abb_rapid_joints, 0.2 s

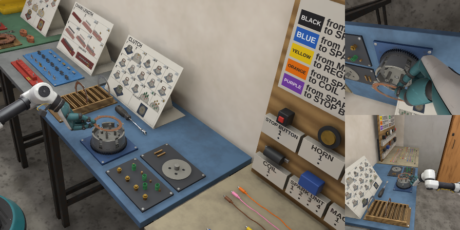R joints -2 32 103 -6 -68 -127, 460 -521 979, 74 -67 -8, -7 5 -100, 0, tips 16 39 124, 16 53 125, 7 45 63, -10 43 55, -22 42 51. Torso joints 432. Base. Camera -190 -1542 1852, 61 56 -57, 71 -70 7
MoveAbsJ [-2.2,31.5,103.5,-5.8,-68.2,-126.6], vmax, fine, tool0;
g_MoveTo 0.0;
Set_thumb [16.3,39.3,124.3];
Set_index [16.5,52.5,125.5];
Set_middle [6.7,45.3,62.8];
Set_ring [-10.4,42.9,55.5];
Set_little [-22.2,41.6,50.6];
Set_torso [431.6];
Set_base [0.0,0.0,0.0];

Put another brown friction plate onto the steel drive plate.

MoveAbsJ [-2.1,31.6,103.5,-5.7,-68.3,-126.5], vmax, fine, tool0;
Set_thumb [17.8,49.7,120.9];
Set_index [18.8,42.7,121.7];
Set_middle [6.7,44.6,62.5];
Set_ring [-10.6,43.2,55.1];
Set_little [-21.5,41.6,51.5];
Set_base [-0.1,0.0,0.0];
